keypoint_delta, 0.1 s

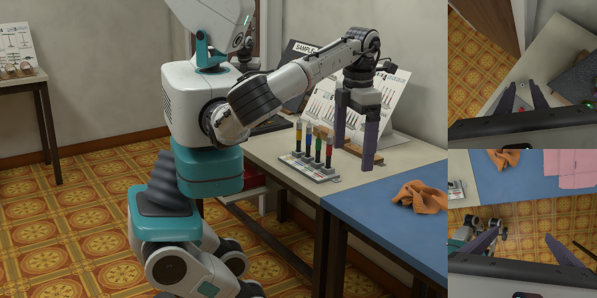R 288 475 1092, 0 100 0, 25 0 -97, 128. L 98 667 2306, 9 94 33, 96 0 -28, 37. Base. Camera 718, -1 39 92, 100 2 0

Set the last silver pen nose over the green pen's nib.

R500500500 L501522500493500502507500498 B500500500
